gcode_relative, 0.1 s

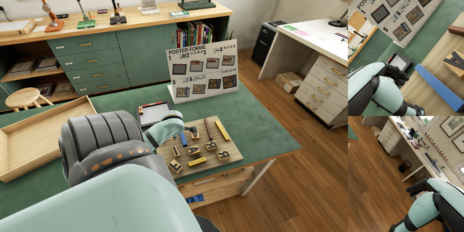R 413 -224 1061, 0 0 -100, 100 0 0, 81, tips 13 -10 103, 18 89 104, 3 90 105. L 252 489 868, 0 0 -100, -34 -94 0, 56, tips 13 -5 105, 18 -74 106, 3 -74 105. Base. Head 61 46. Camera 48 71 1475, 31 61 -73, 88 -48 -3

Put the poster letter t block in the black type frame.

T2 G91 G1 X-7.4 Y4.4 Z-1.2 A0.0 B0.0 C0.3 S56.3
